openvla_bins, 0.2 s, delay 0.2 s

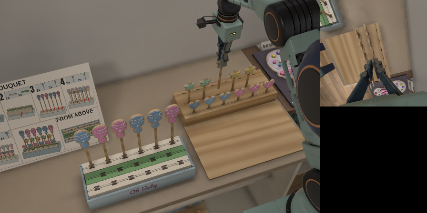R 216 -161 1260, 4 64 77, -32 -72 62, 8. Base. Camera 1095, -3 -65 -76

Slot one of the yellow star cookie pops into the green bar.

118 147 101 128 128 128 13 128 128 128
